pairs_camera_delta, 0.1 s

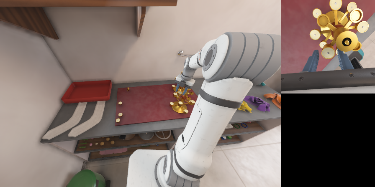R 295 -13 696, 0 71 70, 75 46 -47, 43. Base. Camera 691, 0 -71 -70

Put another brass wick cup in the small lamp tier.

position x=-16 y=-11 z=-15 | base forward=+0 left=+0 turn_left=+0.0
